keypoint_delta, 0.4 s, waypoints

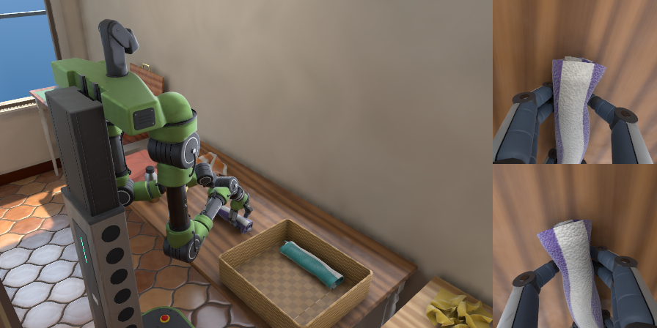R -17 1098 1454, 0 100 1, -76 0 -65, 16, tips 0 -16 145, 12 17 146, -12 18 147. L -123 1100 1552, 0 100 0, 69 0 73, 15, tips 0 16 144, 12 -17 146, -12 -17 146. Base. Camera 1920, 0 48 88, 100 -1 0

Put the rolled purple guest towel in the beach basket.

R500450500497500497503500503t500499501i500499500m500498499 L500450500497500497503500503t500501501i500501500m500501500 B500500500
